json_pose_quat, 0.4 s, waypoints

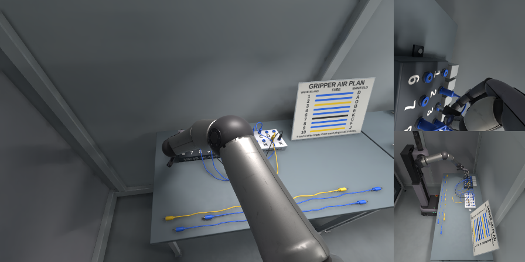R 627 -32 101, 27 -67 -69, 93 38 0, 4, tips 14 27 104, 13 50 106, 6 37 55, -8 36 49. Base. Camera 132 -10 679, 69 -7 -72, -11 -99 0
{"arm": {"position": [0.627, -0.032, 0.101], "rotation": [0.328, 0.512, 0.763, -0.221], "gripper": 0.004, "thumb": [0.014, 0.027, 0.104], "index": [0.013, 0.050, 0.106], "middle": [0.006, 0.037, 0.055], "ring": [-0.008, 0.036, 0.049]}, "base": [0.000, 0.000, 0.000]}

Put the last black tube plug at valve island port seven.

{"arm": {"position": [0.624, -0.030, 0.082], "rotation": [0.365, 0.498, 0.745, -0.252], "gripper": 0.000, "thumb": [0.014, 0.032, 0.103], "index": [0.014, 0.045, 0.104]}}
